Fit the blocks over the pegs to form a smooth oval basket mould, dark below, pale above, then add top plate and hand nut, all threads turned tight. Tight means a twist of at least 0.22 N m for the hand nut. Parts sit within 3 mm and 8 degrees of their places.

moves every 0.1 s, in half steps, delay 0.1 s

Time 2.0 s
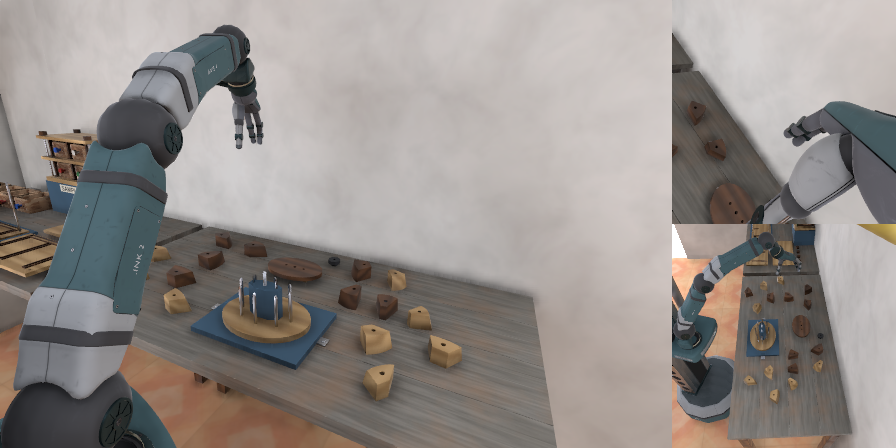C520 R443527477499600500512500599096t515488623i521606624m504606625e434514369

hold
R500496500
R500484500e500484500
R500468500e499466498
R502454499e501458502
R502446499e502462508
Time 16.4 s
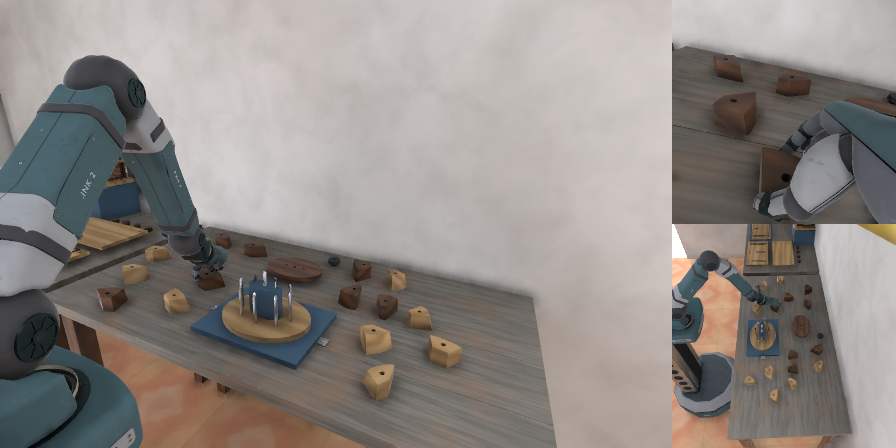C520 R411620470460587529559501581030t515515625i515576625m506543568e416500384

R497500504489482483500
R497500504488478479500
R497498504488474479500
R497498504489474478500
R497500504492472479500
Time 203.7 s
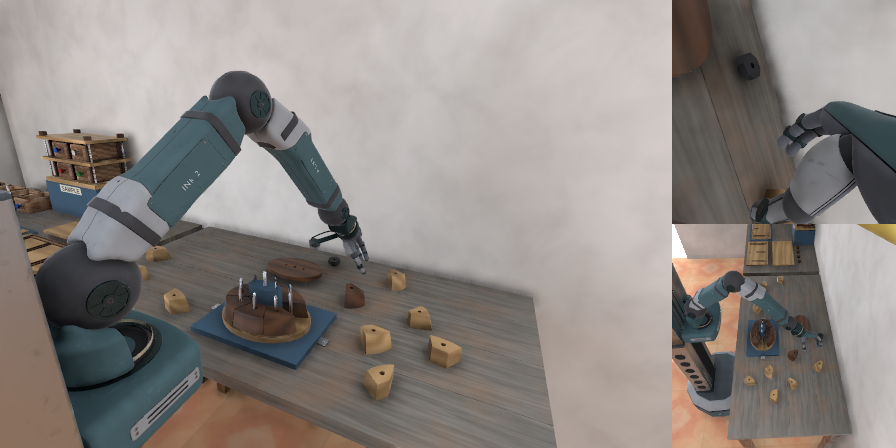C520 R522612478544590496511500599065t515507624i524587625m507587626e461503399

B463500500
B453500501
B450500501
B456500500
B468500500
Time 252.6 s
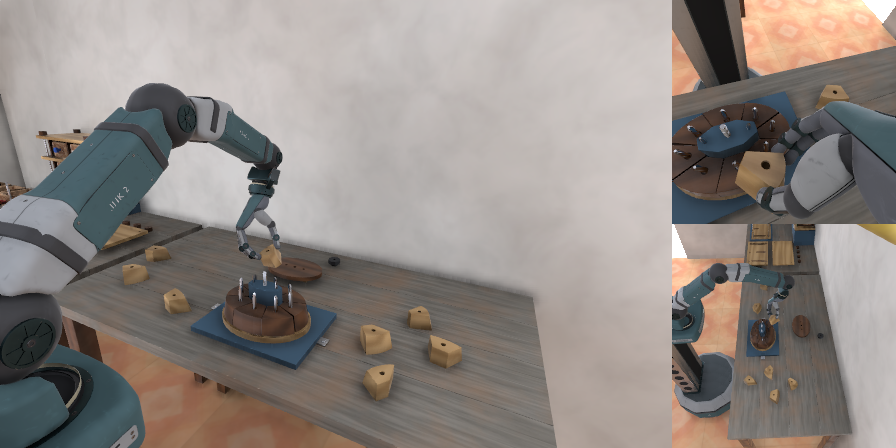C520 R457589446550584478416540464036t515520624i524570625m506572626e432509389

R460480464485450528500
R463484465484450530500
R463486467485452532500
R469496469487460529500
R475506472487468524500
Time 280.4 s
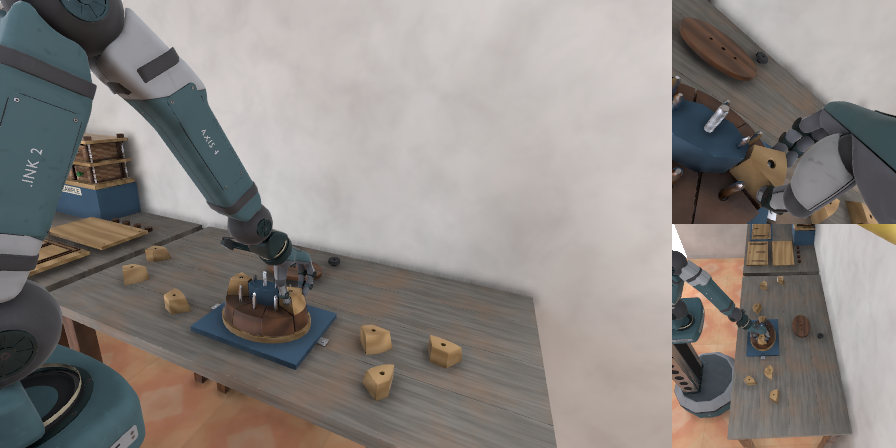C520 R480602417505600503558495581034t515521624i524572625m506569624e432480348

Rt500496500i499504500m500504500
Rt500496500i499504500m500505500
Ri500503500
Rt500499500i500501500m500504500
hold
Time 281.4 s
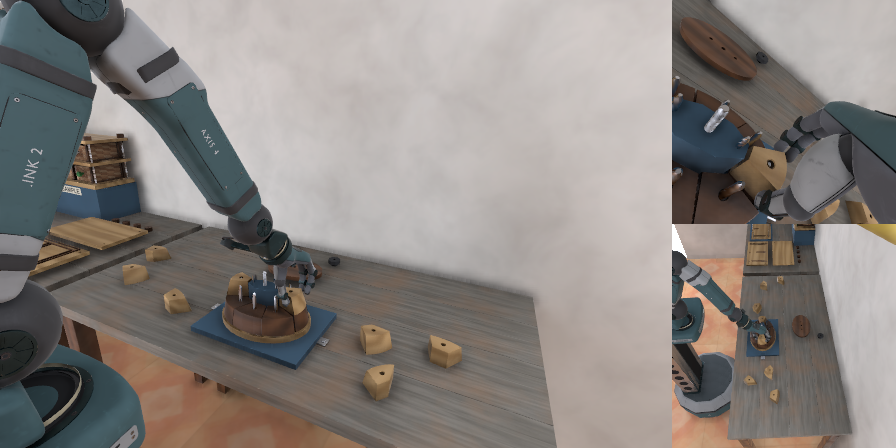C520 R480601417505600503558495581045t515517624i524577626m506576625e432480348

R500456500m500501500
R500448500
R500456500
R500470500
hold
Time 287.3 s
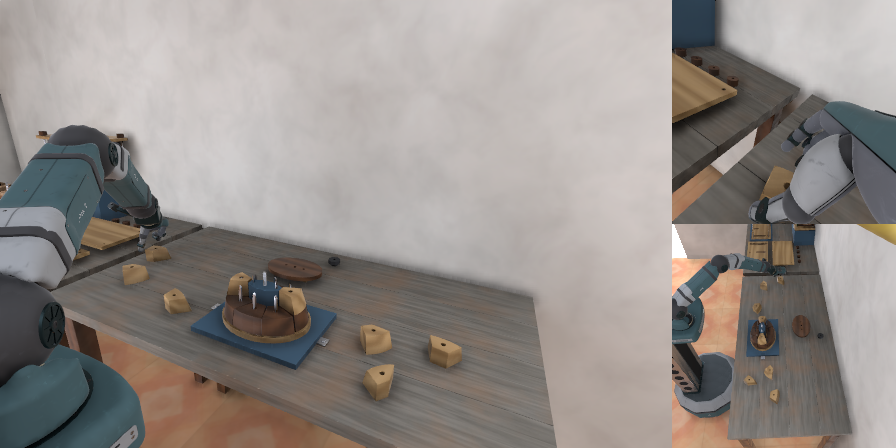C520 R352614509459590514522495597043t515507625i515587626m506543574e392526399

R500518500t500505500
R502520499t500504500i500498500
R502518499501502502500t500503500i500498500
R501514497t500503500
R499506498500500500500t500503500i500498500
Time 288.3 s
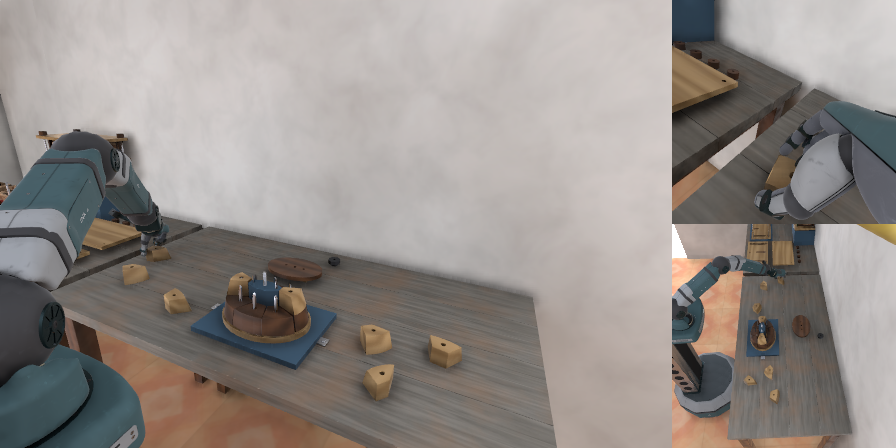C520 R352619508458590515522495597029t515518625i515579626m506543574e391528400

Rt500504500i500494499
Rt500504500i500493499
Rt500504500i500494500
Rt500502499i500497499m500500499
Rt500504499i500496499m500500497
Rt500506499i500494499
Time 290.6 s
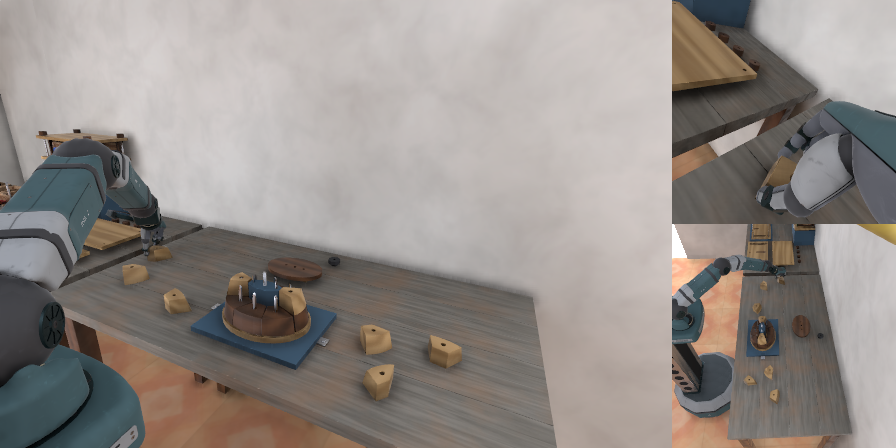C520 R352619509473596506504495600022t515521625i515572625m507544568e391531401

R502500499
R506496499m500500497
R516490496500502500500t501517496m500501498
R536482496500504500500m500501498
R558478491500508500500
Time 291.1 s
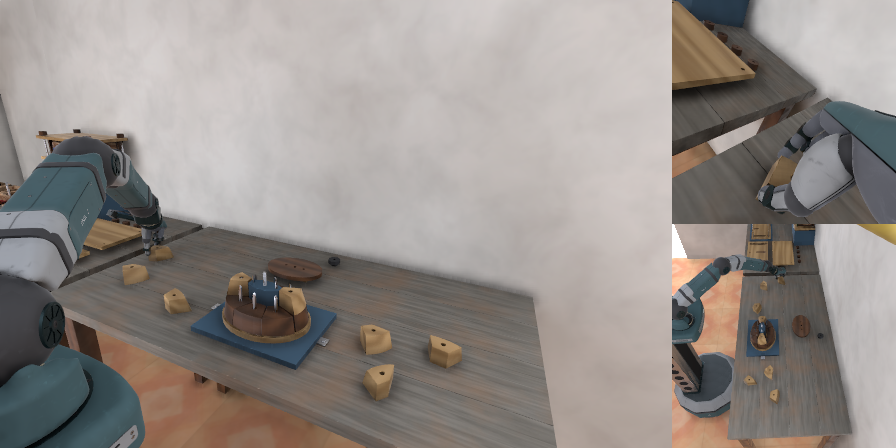C520 R353618508473596506505495600020t514522624i515572625m507544565e391530400

R581474487500510500500
R598476481500512500500
R607476476500514500500
R611476472499516498500
R610476470499516498500
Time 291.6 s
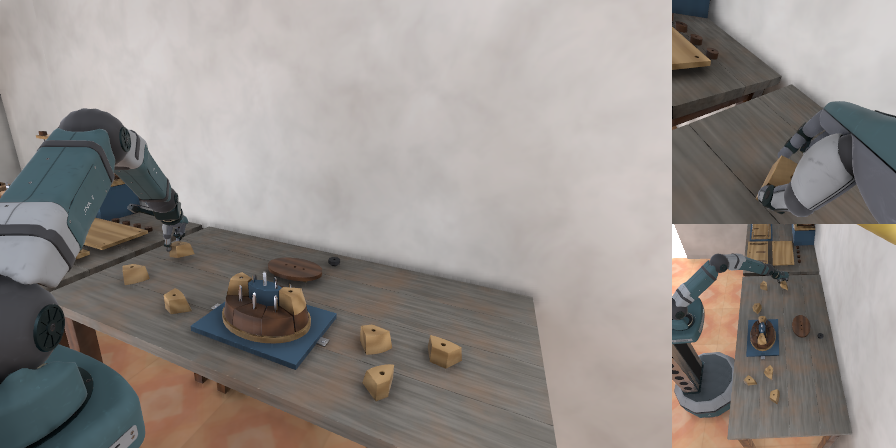C520 R375612504474596510515494599021t514522624i515572625m507545563e400517397

R608478467499516498500
R606478461497516499500
R606476457499516498500
R604476453499516498500
R603476451499516498500
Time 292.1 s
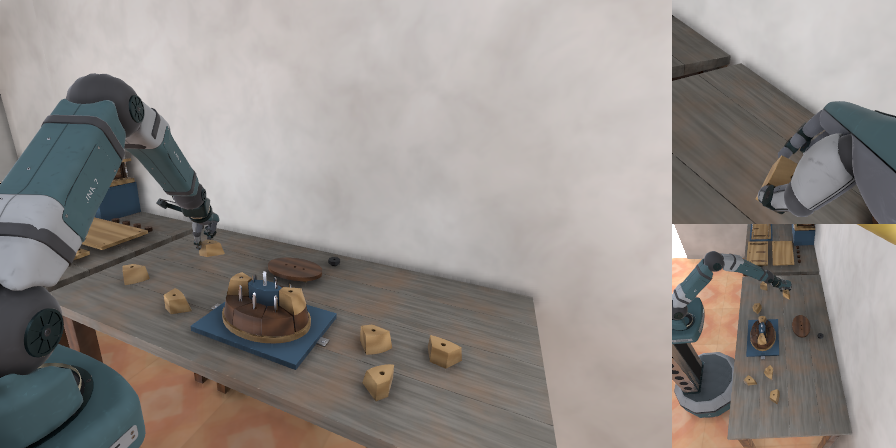C520 R403606495476596513529494595021t514522624i515572625m507545563e412505389

R600476446499518498500
R599476442500518500500
R597474439497518499500
R595474435497518499500
R591474431499518498500
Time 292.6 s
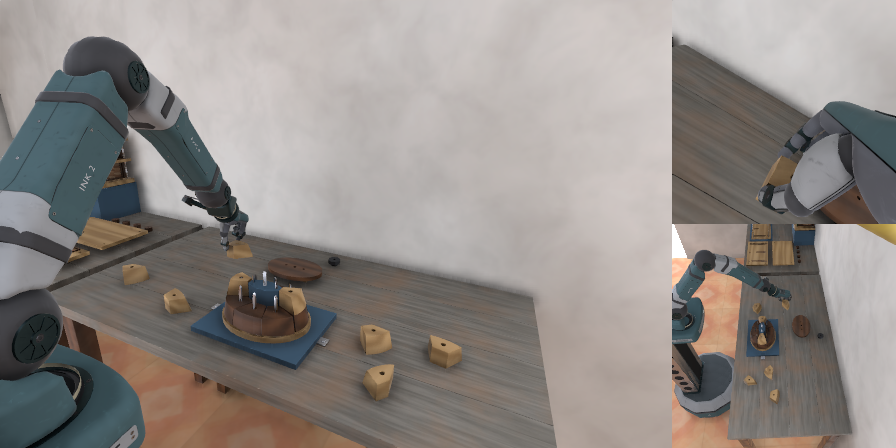C520 R429600480479596516544495590021t514522624i515572625m507545563e421494378

R586474426499518498500
R584474423499518498500
R582474422497518499500
R577474417497518499500
R574472414499518498500
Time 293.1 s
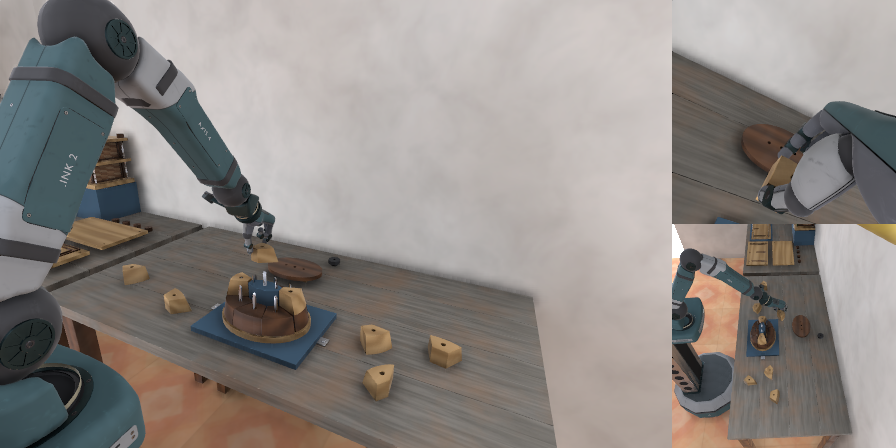C520 R451593461482597519558495581021t514522624i515572625m507545563e426485363

R569472410499520498500
R564474408497520499500
R555482417497518499500
R543494430499514498500
R531506449499510498500
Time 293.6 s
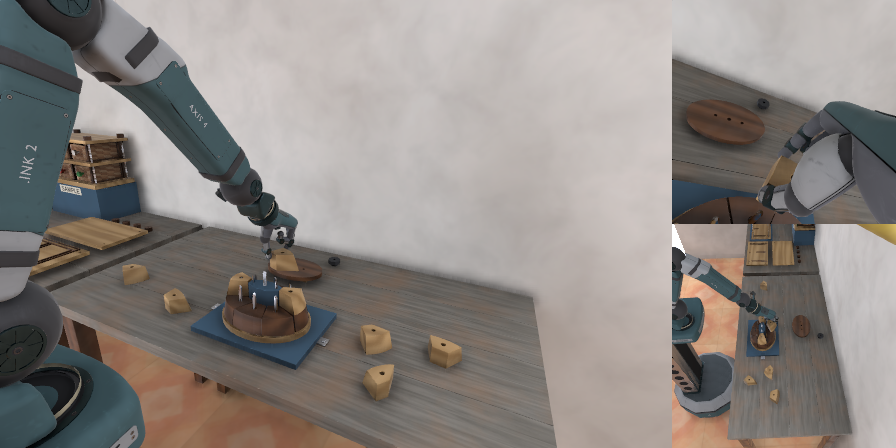C520 R468586438486597522572495570021t514522624i515572625m507545563e426478347

R522514467498508501500
R512516483498504501500
R505514493
R502508499
hold
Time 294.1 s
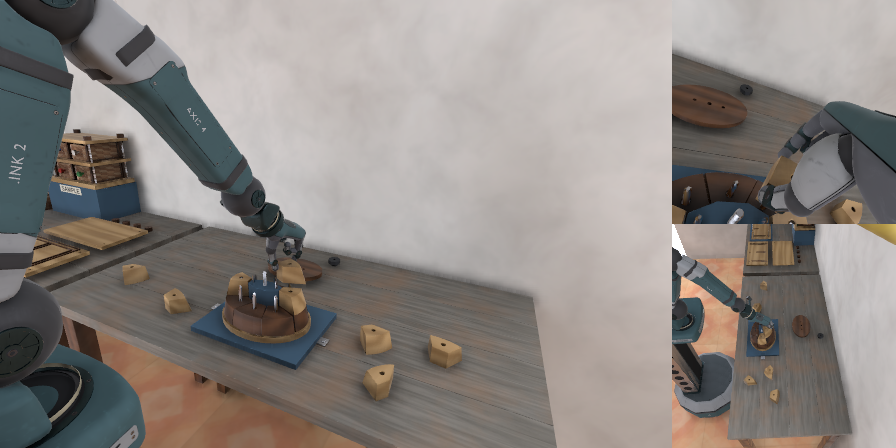C520 R473589430488597522576495565021t514522624i515572625m507545563e427478345

hold
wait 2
R499502503499498498500
R499504503
R499508503501498497500
R499510503501498497500
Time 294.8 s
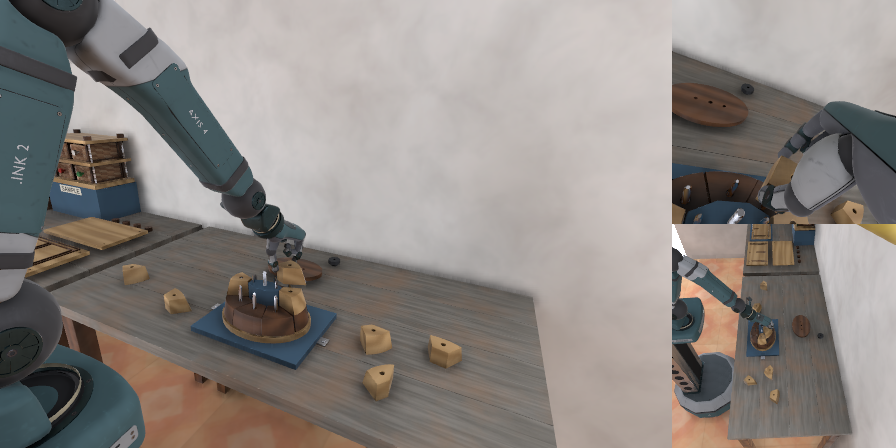C520 R473590430488597521575495566021t514522624i515572625m507545563e427478346

R499512503
R498512501499498498500
R498510501
R499510498
R499512498
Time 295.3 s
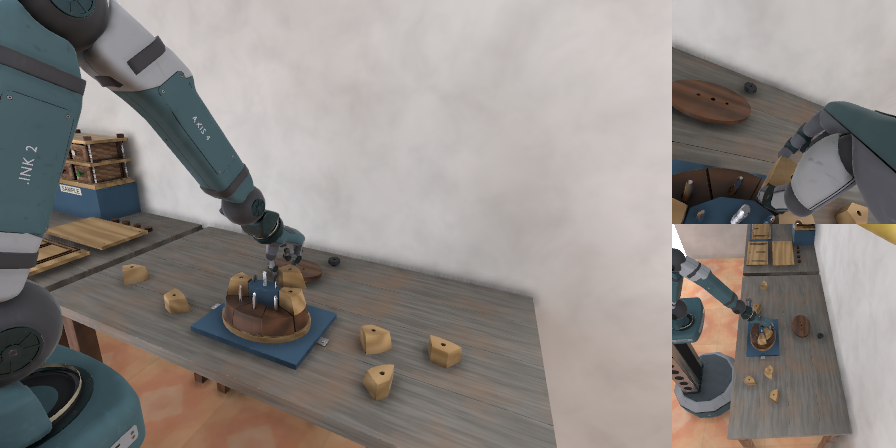C520 R472593431489597521573493568021t514522624i515572625m507545563e428479348

R500512500
R500512500
R500510500
R499512498
R499510498
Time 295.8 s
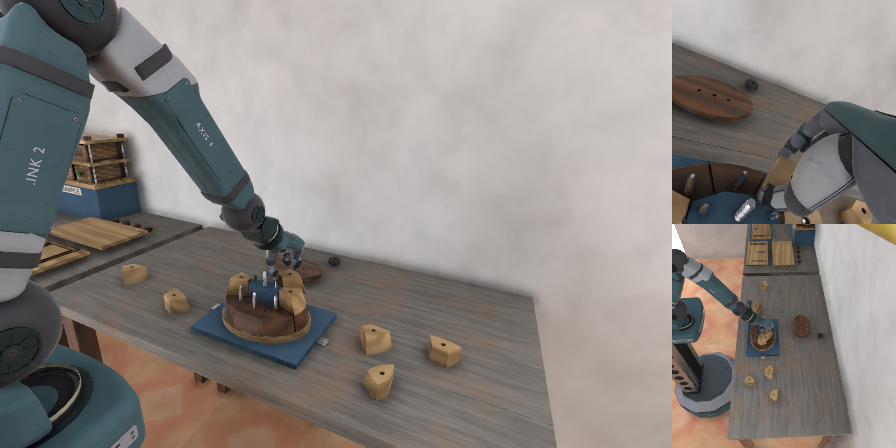C520 R472596431489597521573493568021t515522624i515572625m507545563e430480350

R500508500
R502506499
hold
hold
R500500500
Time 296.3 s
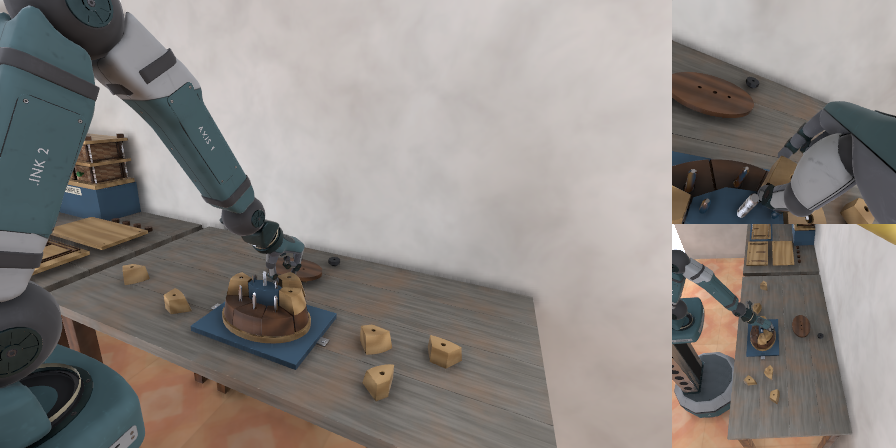C520 R472598430489597521574493567021t515522624i515572625m507545563e430480351

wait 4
Rt500509498i501491498
Rt500501500i500499500
Rt500498500i500502500
Rt500496500i500504500
Rt500496500
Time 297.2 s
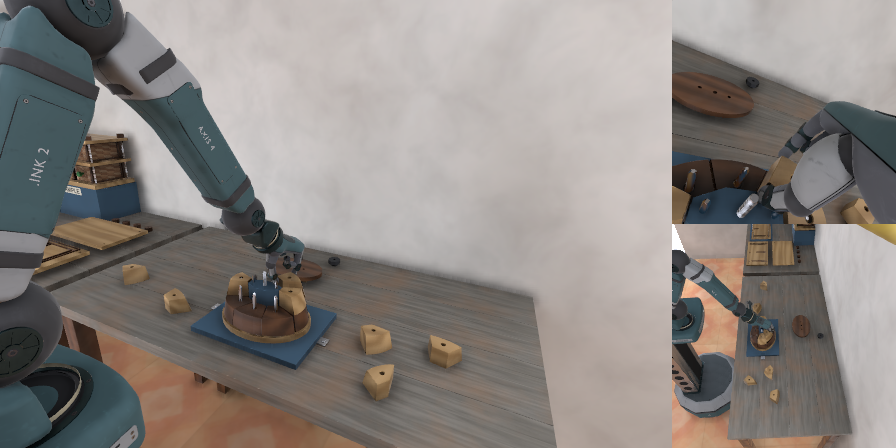C520 R472598430489597521574493567022t515522624i514574626m507545563e430480351

Ri500502500
Rt500497500
hold
Rt500497500
hold
R500498500
R500494500
R500484500m500499502
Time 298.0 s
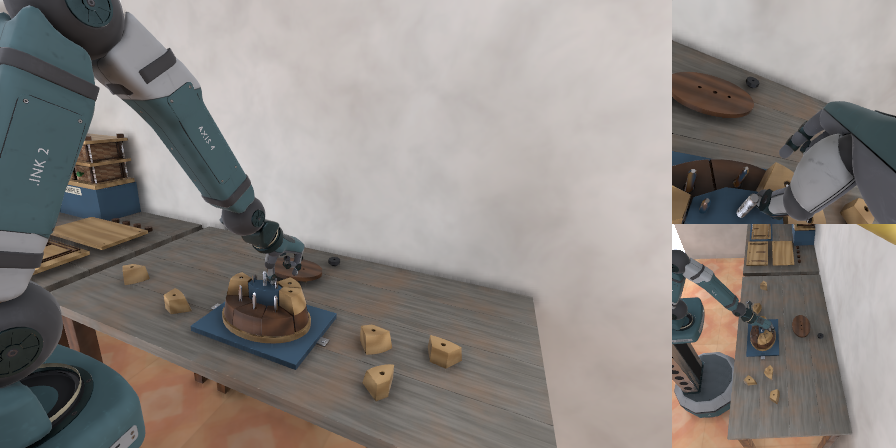C520 R472598430489597521574493567029t515517624i514577625m507545563e430480351

R500472500t500501500m500499506
R500468500i501500500m500499507
R500470500m500500506
R500480500m500500505
hold
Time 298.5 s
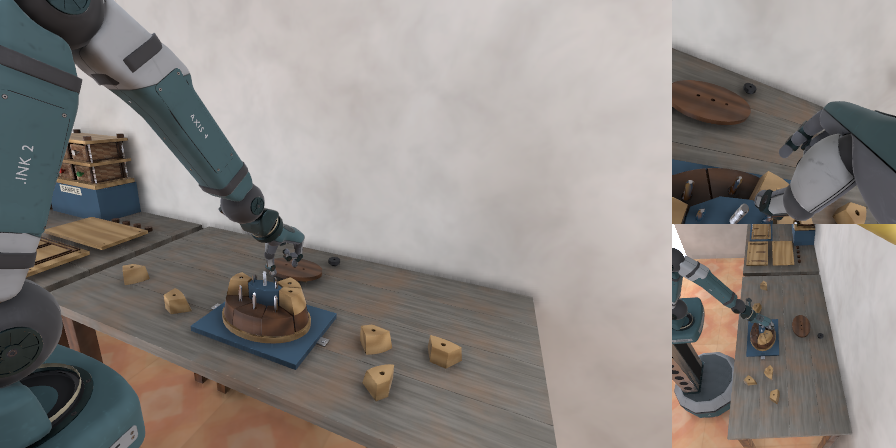C520 R472591430489597521574493567028t515517624i515577625m507543570e428478346

hold
Rm500500501
hold
R498496501t500489500i500511500
R499490503
R494486510499496498500
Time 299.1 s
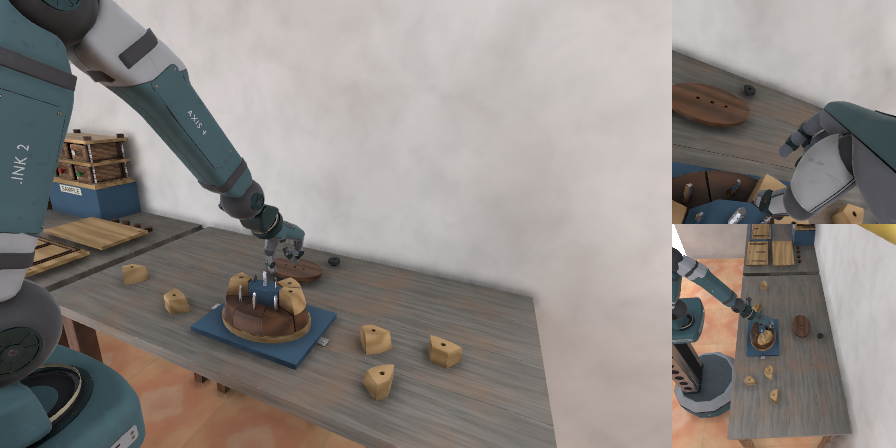C520 R472590430489597521573493568030t515515624i515579626m507543574e427478345

R481484520497490499500
R466488535496486497500
R451496549496478497500
R436506561494474496500
R424514567493470495500
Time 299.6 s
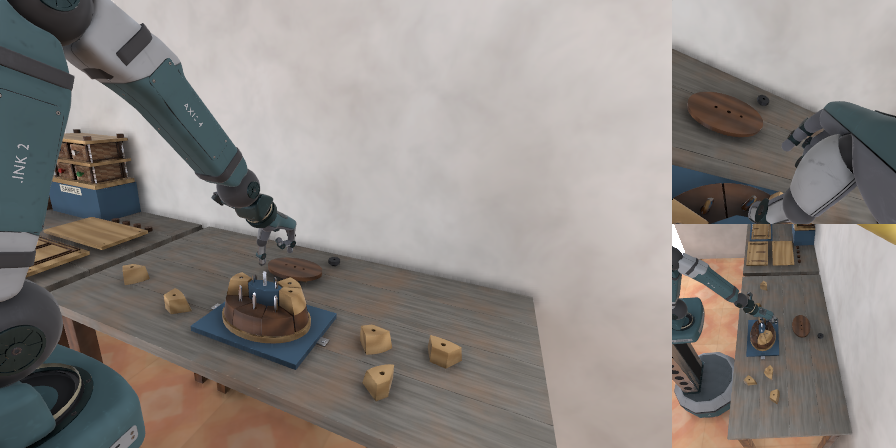C520 R466587437489598518566494575044t515506624i515587625m507543574e425478347

R416520568495468494500
R411522564495468494500
R408522561495468494500
R403522557496468496500
R399524552497470495500
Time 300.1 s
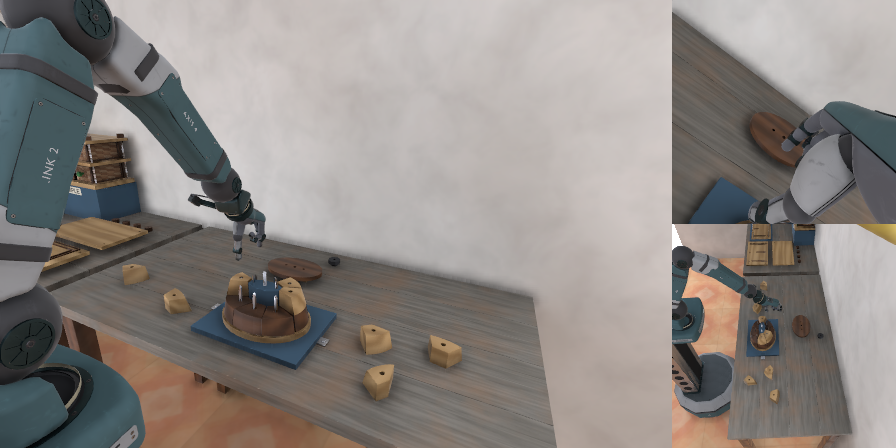C520 R445592454491599508541496591044t515506624i515587625m507543574e423482359

R399522548497470495500
R397520544497470495500
R395520541496470493500
R393522535496470493500
R393522531497470495500
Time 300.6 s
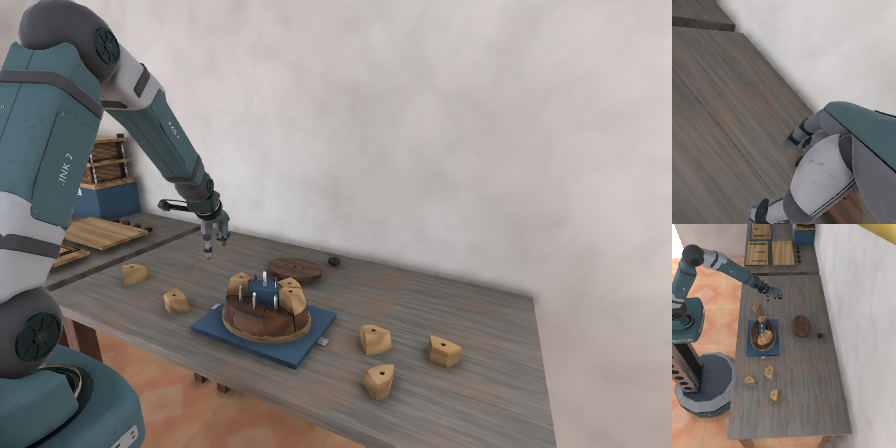C520 R419598466495600502513498599044t515506624i515587625m507543574e416488370

R392520525497472495500
R390520521497472495500
R388520517499470494500
R390520512499472494500
R390520508497472495500
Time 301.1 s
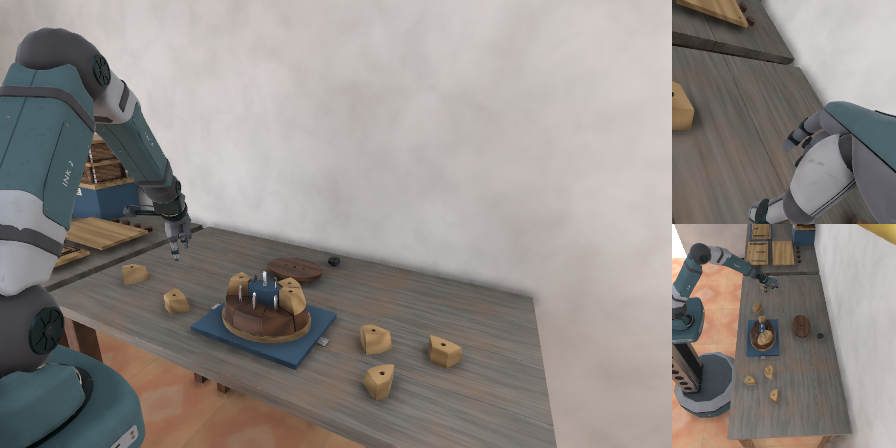C520 R391604473501600499486501599044t515506624i515587625m507543574e406494378

R388520504499472494500
R393520500499472494500
R400520496500476496500
R412522494500480496500
R430522494498484496500
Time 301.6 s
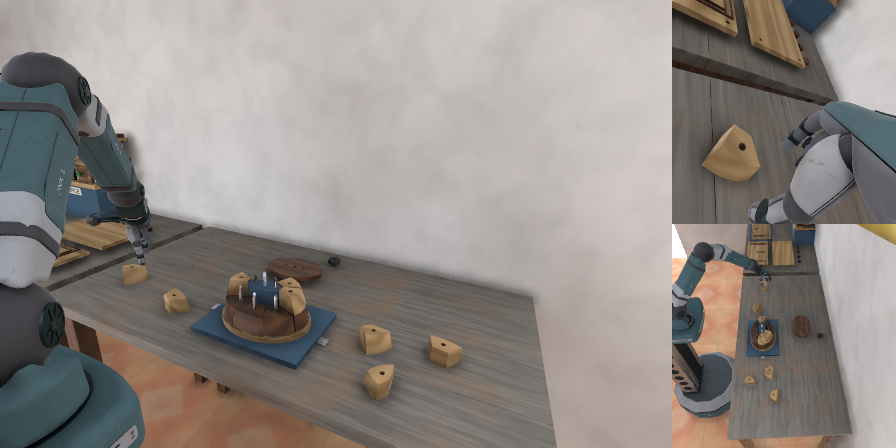C520 R363609474508600499462504592044t515506624i515587625m507543574e395501383

R451518495499488498500
R473514495
R489510496
hold
hold
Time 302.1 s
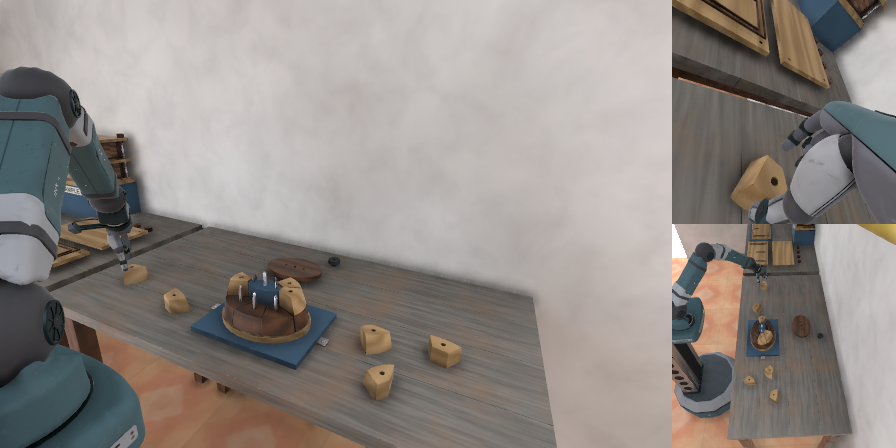C520 R352614473510600499453506588044t515506624i515587625m507543574e389505385

hold
hold
R500504500500498500500t500506500i500495500
R500510500
R500518500i500495500
R500522500502498499500t500504500i500495500
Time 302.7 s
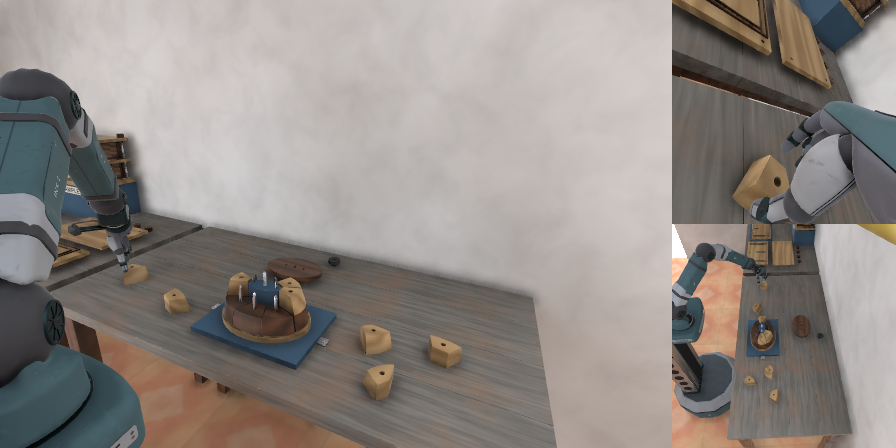C520 R352615473510600499453506588038t515510624i515584625m507543574e389506385

R499520498t500503500i500495500
R499514498t500503500i500495500
Rt500503500i500495500
Rt500504500i500495500
Rt500504500i500495500
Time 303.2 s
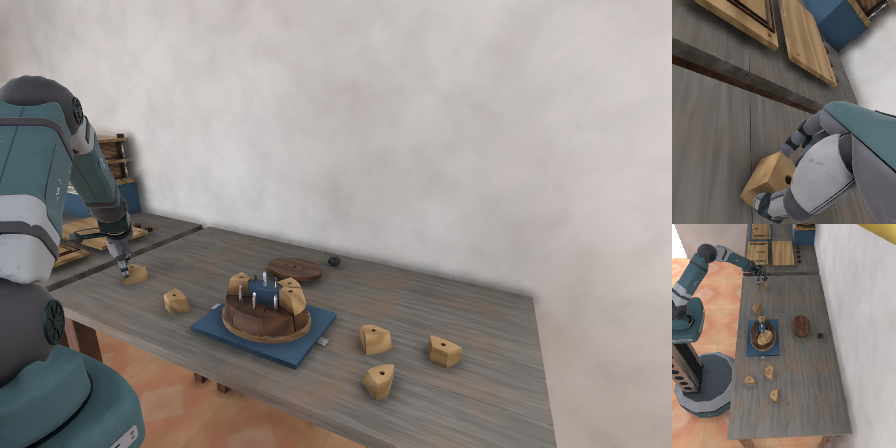C520 R352619472510599500452505588030t515515624i515577626m507543574e388508387

Rt500504500i500495500
Rt500504500i500495500
R502500499t500504500i500499500
Rt500503500i500496499
Rm500500497
Rt500504499i500494499
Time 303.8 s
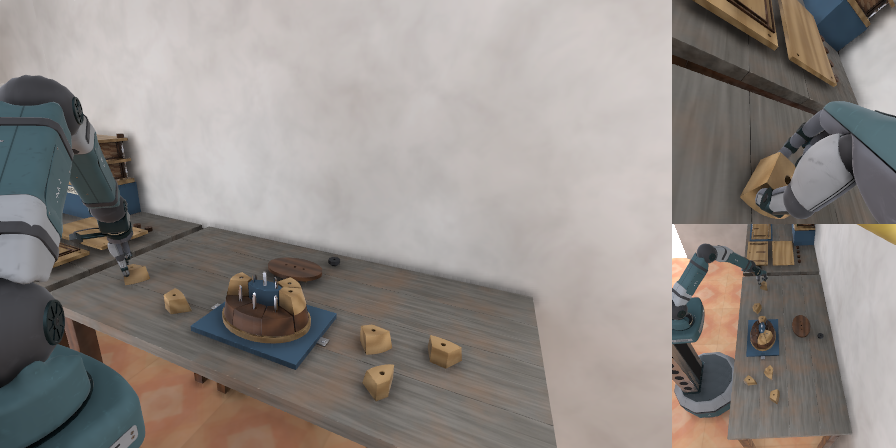C520 R352619472510599500452505588024t515519624i515572626m507543574e388507386

Rm500500497
Rm500500497
hold
hold
R500500500501496497500
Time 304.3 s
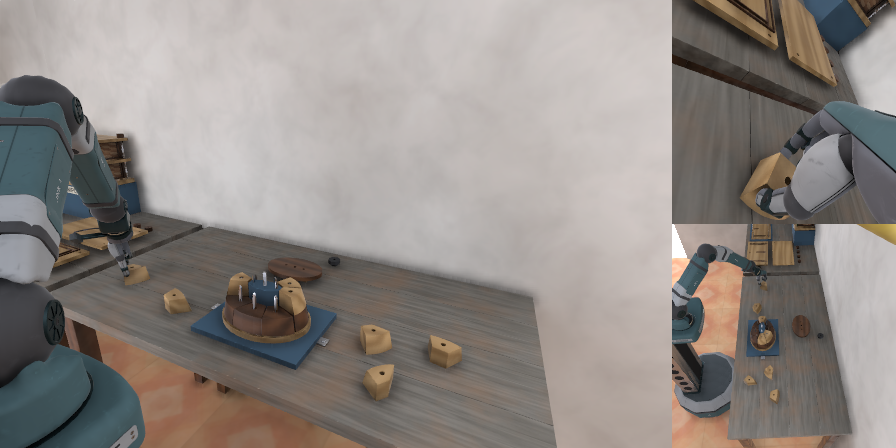C520 R352619472510599500452505588023t515519624i515571625m507543569e388507386

R500500500504490494500
R497500499506482490500
R496500497509476487500
R496502497513472485500
R498502496514470484500
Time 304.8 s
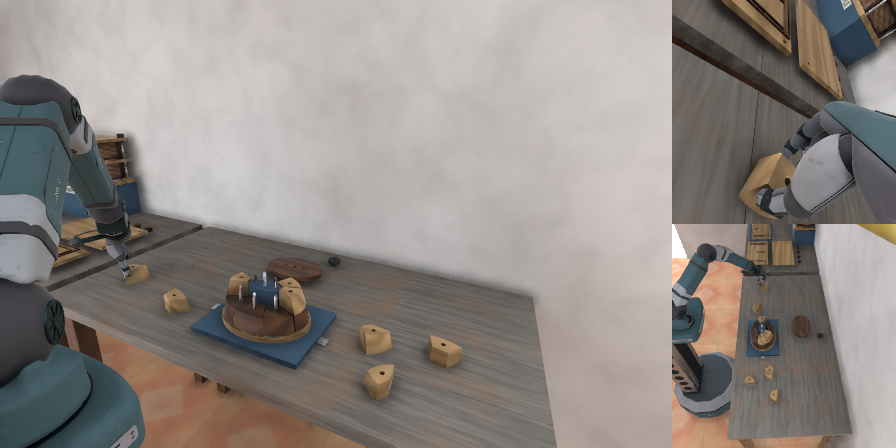C520 R352619472518598507440505580023t515518624i515571625m507543569e388507386

R497502495514472484500
R497502495513476487500
R498502496510482488500
R499502498507488492500
R500500500503494496500
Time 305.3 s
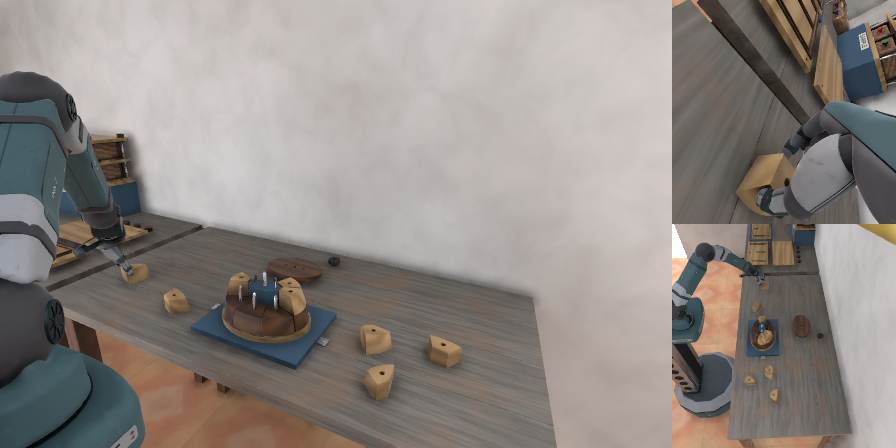C520 R352619472526594523424505565023t515519624i515571625m507543569e387506385

R500500500
R500500500500500500500
hold
Rt500507499i501494499m500501499
Rt501512499i502489498
Rt501517497i502484496m500500497
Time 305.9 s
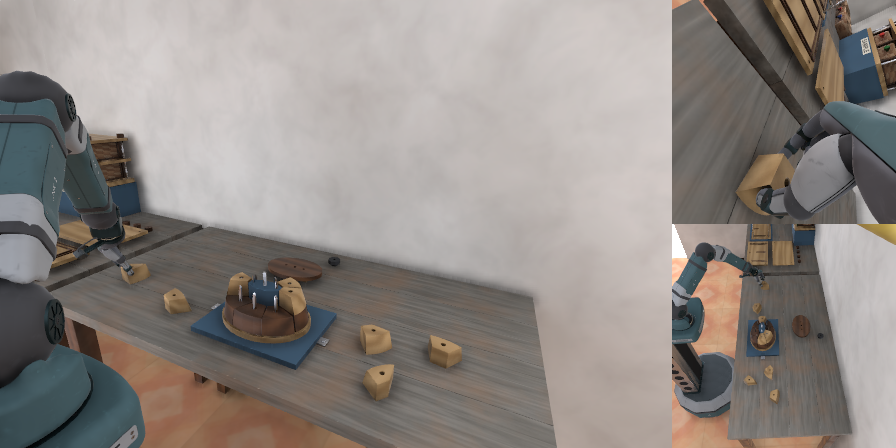C520 R352619472527593524423505564023t514519624i515571625m507544568e387506385

Ri502484496m500500497
R503500501t502517497i502483496m500500497
R507494501m500501497
R518488500500502500500
R538480499500506500500
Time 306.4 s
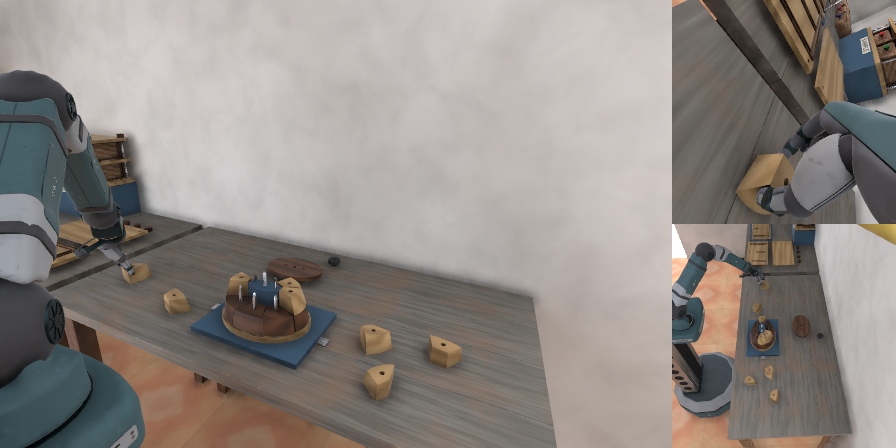C520 R353619472527593524424505564022t515520624i515570625m507545564e387506385

R557472498500510500500
R581468496500514500500
R598466494500516500500
R607464492500518500500
R610464488500518500500
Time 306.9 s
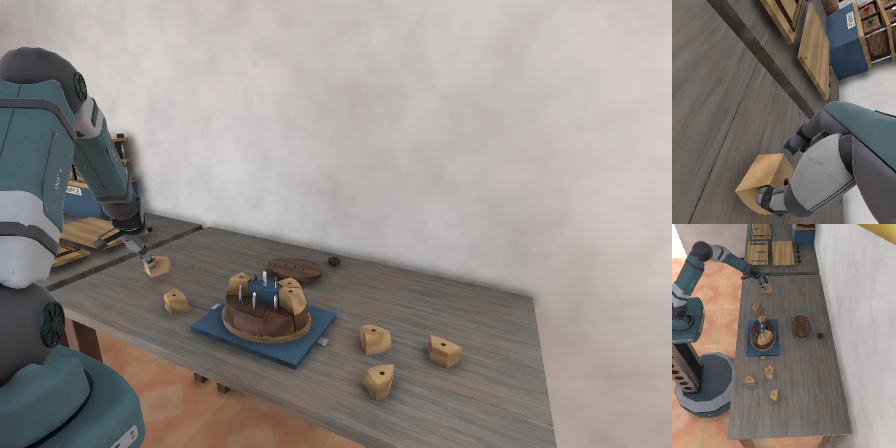C520 R372611471529593521432505573022t515520624i515570625m507545563e395499381

R609464482500518500500
R609466477499518498500
R609464473499520498500
R607464469500520500500
R606464466500520500500
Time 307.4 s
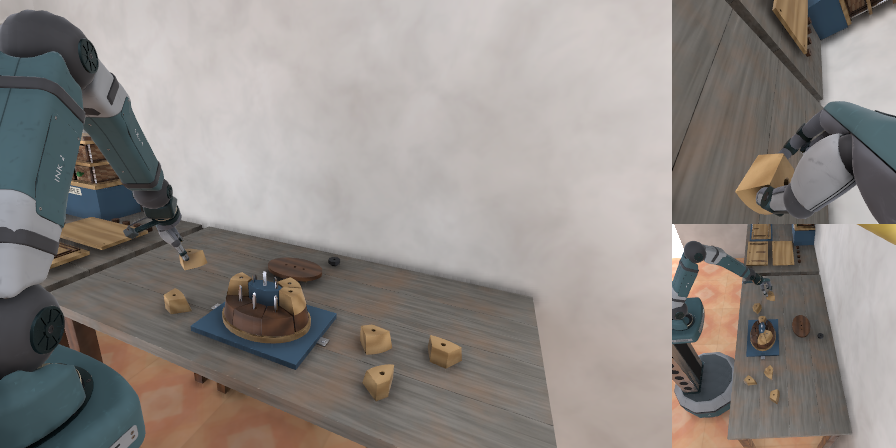C520 R400601465533593516445505584022t515520624i515570625m507545563e407489372

R606462461499520498500
R603462456499520498500
R600462450499520498500
R598462445499522498500
R596460441500522500500
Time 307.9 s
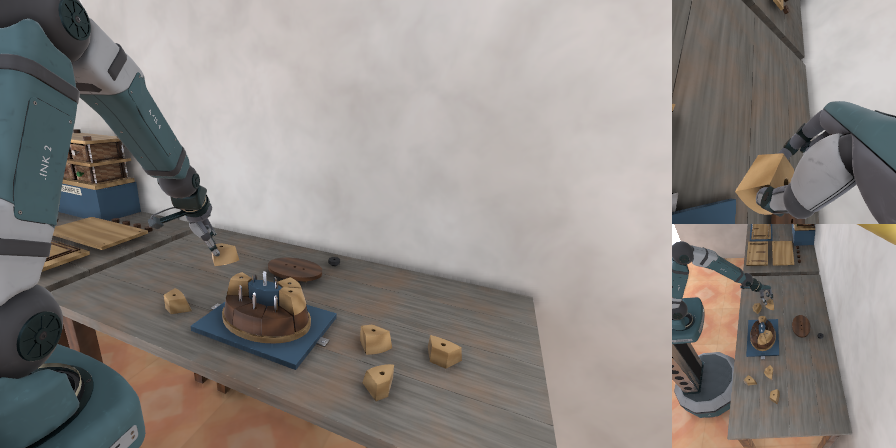C520 R426591453535593510462505592022t515520624i515570625m507545563e416481359

R592460439499522498500
R591460435499522498500
R587464428499522498500
R583472423497524499500
R580484418497524499500
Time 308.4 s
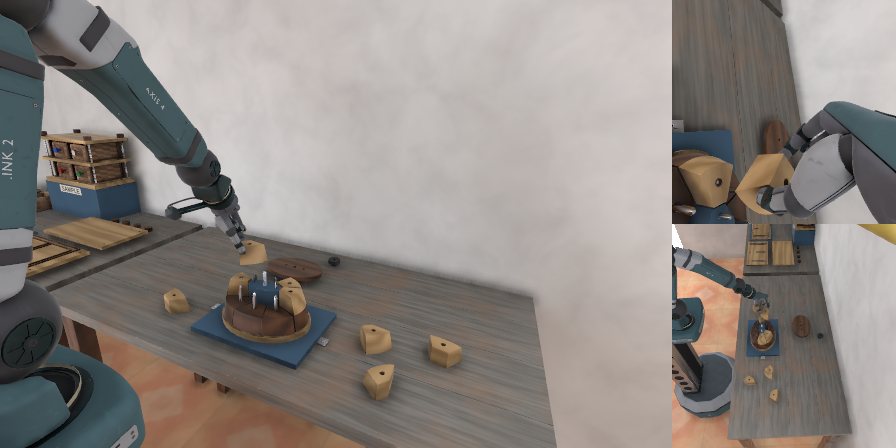C520 R448581435537593503481504598022t515520624i515570625m507545563e418476342

R574496419499524498500
R562512427499520498500
R549526438499518498500
R536536455499512498500t500517497
R522536473499508498500
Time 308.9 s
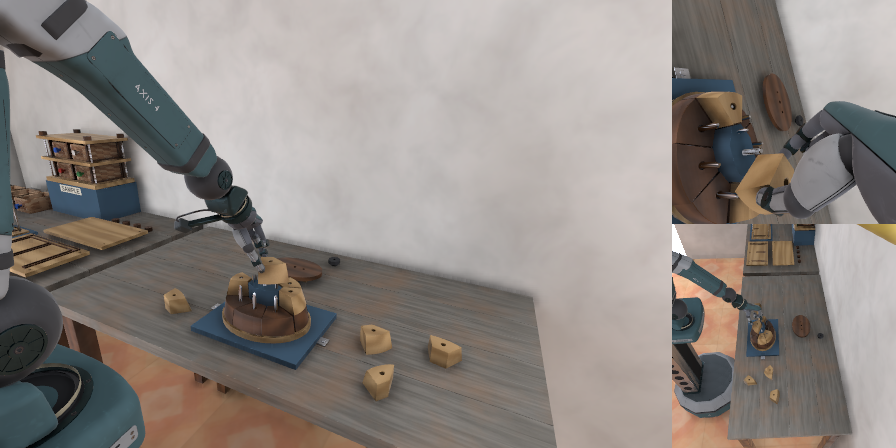C520 R463584417537593496500505600022t515520624i515570625m507545563e417474331

R512528488
R504520496
hold
R502502499
hold
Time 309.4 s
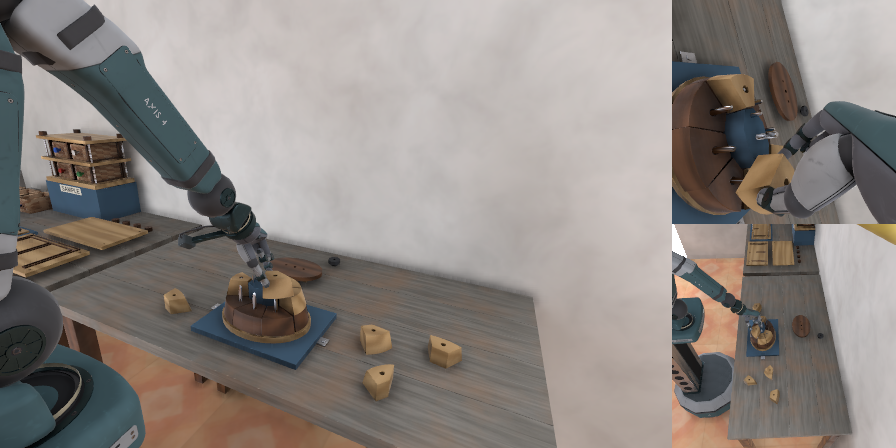C520 R465590414537593495502505600022t514520625i515570625m507545563e419475334

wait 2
R499502498
R499504498498500501500
R499508498
R499510498
R499512498
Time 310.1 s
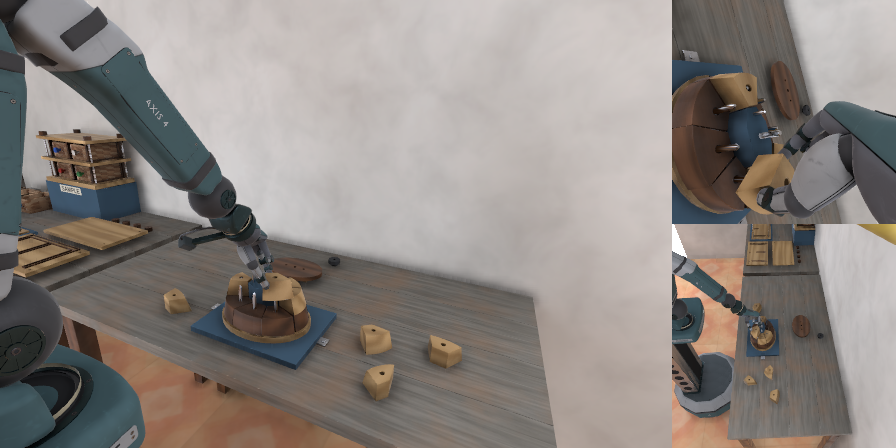C520 R465591414537593494502506600022t514520625i515570625m507545563e420475335

R500512500499502503500
R501512502
R501510502500500500500
R500510500
R500510500
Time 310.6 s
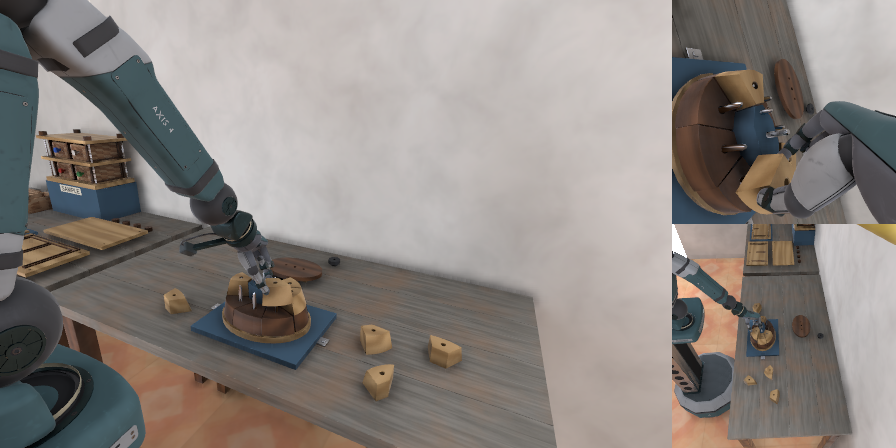C520 R465594414536593493502506600022t514520625i515570625m507545563e421475338

R501510502
R501508502
R500506500
hold
Rt502517496i502484496
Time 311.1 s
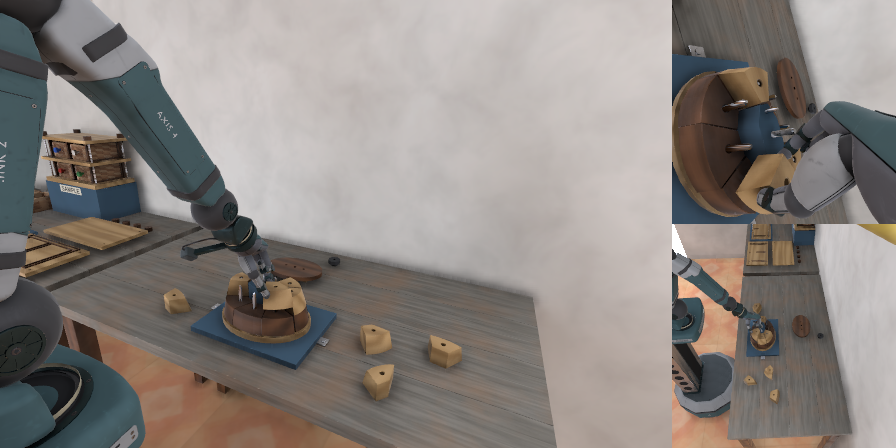C520 R465596414536593493502506600022t514520625i515570625m507545563e422476340

hold
Rt502515497i502486497
Rt500506499i501494499
Rt499499500i500501500
Rt500497500i500503500
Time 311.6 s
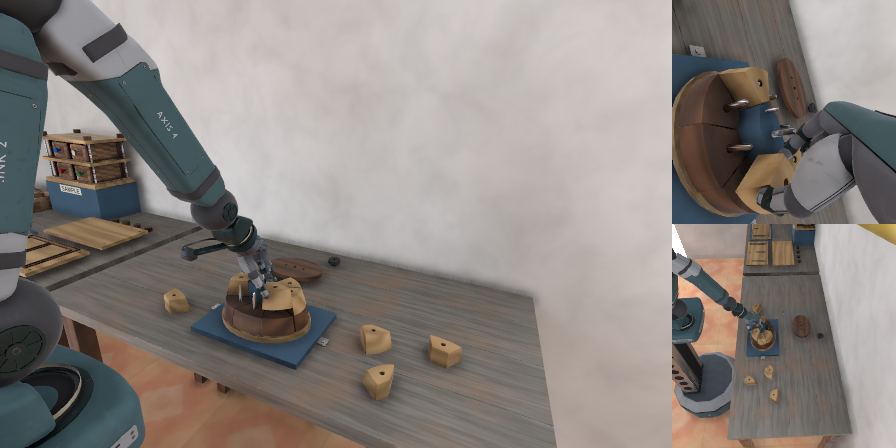C520 R465596414536593493502506600023t514519624i515570626m507545563e422476340

Rt500496500i500504500
Rt500497500i500504500m500500501
Rt500499500m500499503
Ri500503500
Ri500503500
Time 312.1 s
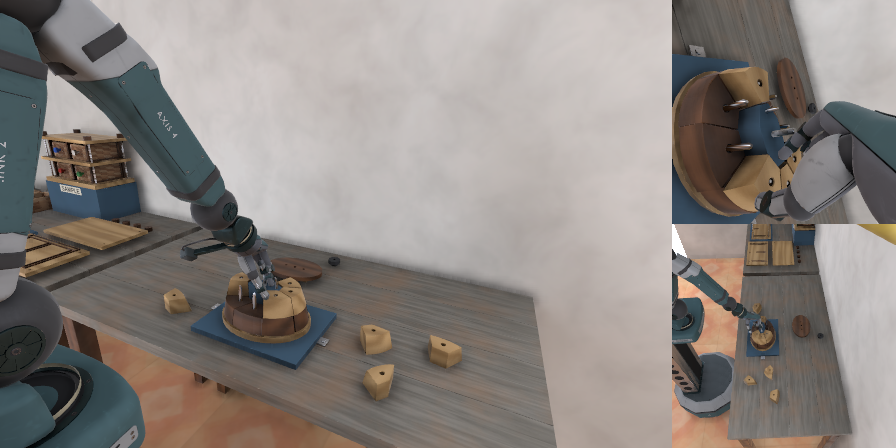C520 R465596414536593493502506600028t514516624i515574626m507544565e422476340

hold
Ri500503500
R500496500i500503500
R500490500i500504500
R500480500i501503500
R500474500i501500500m500500501
R500474500t500501500i500498500m500500504
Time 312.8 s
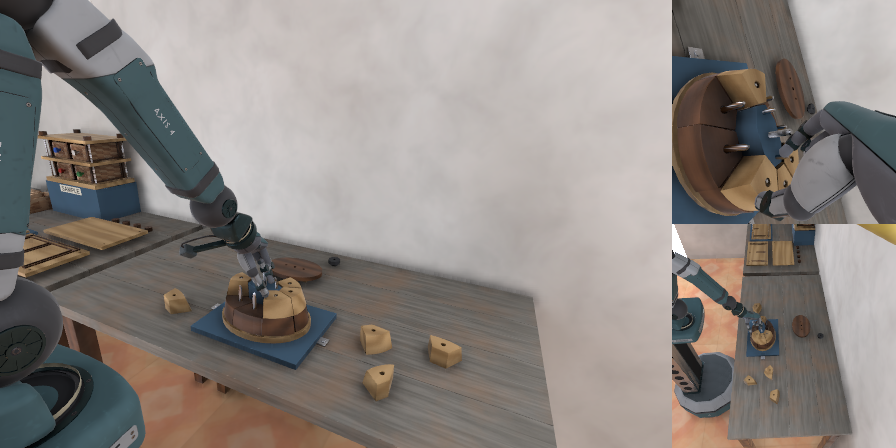C520 R465594414536593493502506600030t514516624i515578625m507544566e421475338

R501478502t501502500m500500506
Rm500500506
R502496499i500499500
hold
Rm500500501
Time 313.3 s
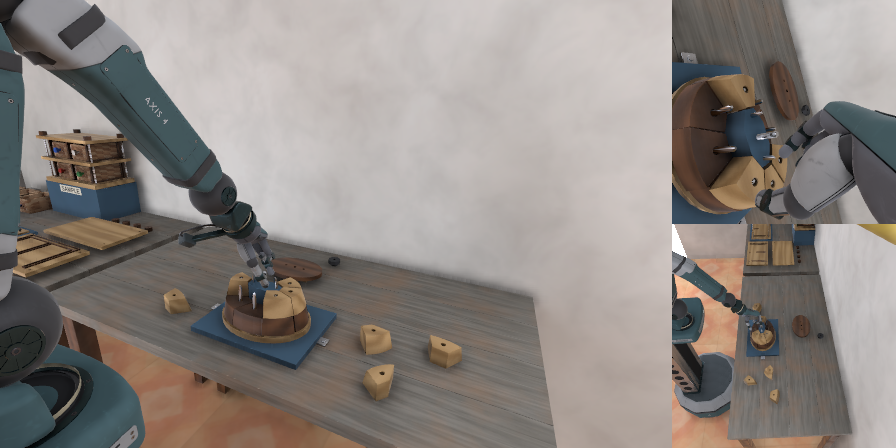C520 R465589414536593493502506600027t515518624i515576625m507544573e419475335

hold
Rt500498500i500503500m499500503
Rt500490502i502512502m499502518
Rt500479501i504519501m498521540
Rt500474498i506521499m499550546
Rt500480497i506518498m501554533
Ri505511498
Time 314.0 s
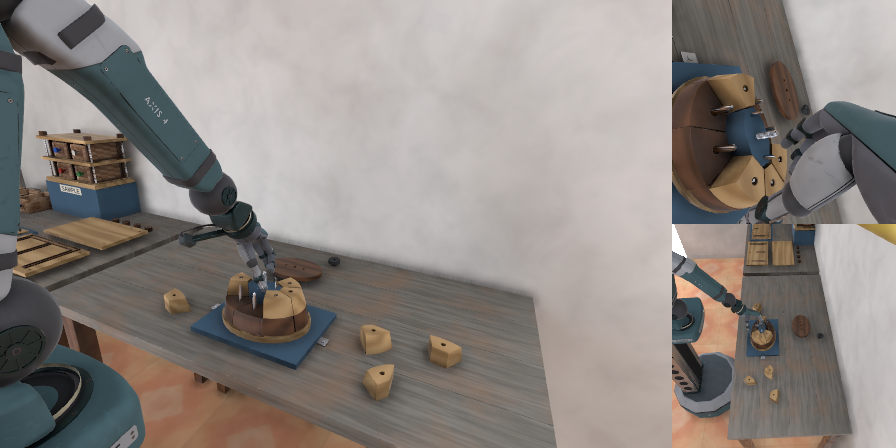C520 R465589414536593493502506600064t515499626i519594627m504562614e419475334

Ri503506499m502521501
hold
Rt500503501i500496501m500500499
R500494500501502502500t500511501i500488501m500490499
R503488501
